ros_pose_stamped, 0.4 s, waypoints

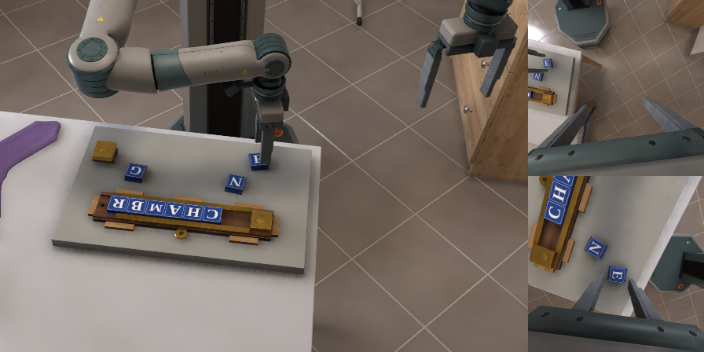R 532 -65 74, 0 0 -100, -99 12 0, 57. L 699 258 318, 0 0 -100, 0 100 0, 128. Base. Camera 1513 -417 1133, -63 23 -74, 28 96 6
right_pose: {position: {x: 0.5325, y: -0.0651, z: 0.0744}, orientation: {x: -0.662, y: 0.749, z: 0.000, w: 0.000}}
right_gripper: {position: 0.0568}
left_pose: {position: {x: 0.6994, y: 0.2578, z: 0.3184}, orientation: {x: 0.001, y: -1.000, z: 0.000, w: 0.001}}
left_gripper: {position: 0.1280}
base: {forward: 0.0000, left: 0.0000, turn_left: 0.000}

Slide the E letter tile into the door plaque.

right_pose: {position: {x: 0.5308, y: -0.0579, z: 0.0706}, orientation: {x: -0.665, y: 0.746, z: 0.000, w: 0.000}}
left_pose: {position: {x: 0.6994, y: 0.2572, z: 0.3185}, orientation: {x: 0.001, y: -1.000, z: -0.001, w: 0.001}}
base: {forward: 0.0002, left: 0.0000, turn_left: 0.000}
